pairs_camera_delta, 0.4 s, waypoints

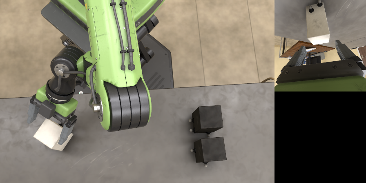R -241 99 883, -37 73 57, 84 52 -13, 94. Camera 1037, -1 -23 -97

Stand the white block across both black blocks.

position x=-10 y=+36 z=+66 rotation rx=-1.1 ry=-0.7 rz=+0.5 grip=-40
